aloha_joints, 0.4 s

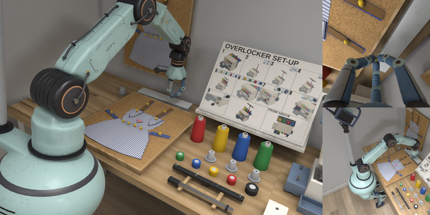R joints 6 43 75 2 53 -5, 587 -61 59, 1 1 -100, 100 -3 1, 5, tips 0 -11 146, 10 5 147, -9 5 147. Torso joints 262. Base. Camera -525 -574 668, 78 40 -49, 50 -86 9
[0.103, 0.755, 1.306, 0.027, 0.925, -0.090, 0.04, 0.000, -0.011, 0.146, 0.010, 0.005, 0.147, -0.009, 0.005, 0.147, 0.262, 0.000, 0.000, 0.000]

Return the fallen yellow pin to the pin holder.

[0.088, 0.533, 1.763, 0.034, 0.666, -0.086, 0.00, 0.000, -0.005, 0.143, 0.000, 0.000, 0.142, 0.000, 0.001, 0.142, 0.262, 0.000, 0.000, 0.000]
